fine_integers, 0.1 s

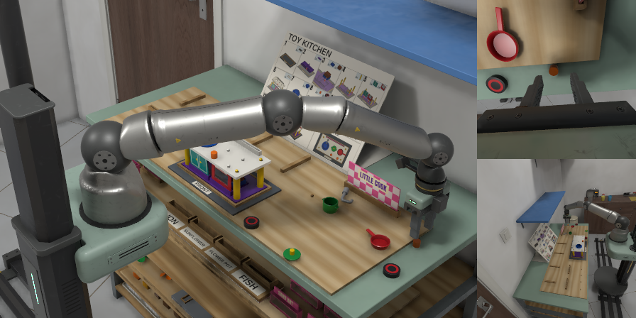R 612 -440 53, 0 0 -100, 100 1 0, 44. Base. Camera -540 -1154 1094, 53 65 -55, 77 -64 0
61153,-44022,5264,22045,22344,-13,4403,0,0,0

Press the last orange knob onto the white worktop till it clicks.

61165,-44042,5245,22059,22345,-10,4403,0,12,0
